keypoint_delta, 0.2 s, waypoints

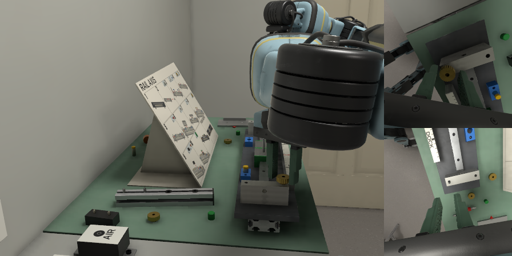R 252 203 1118, 0 100 0, -98 0 18, 22. L 168 298 670, 1 100 1, -71 0 70, 36. Base. Camera 1268, -1 28 96, 100 3 0

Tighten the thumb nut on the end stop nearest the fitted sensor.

R500499500 L500499500523501472475501525 B500500500
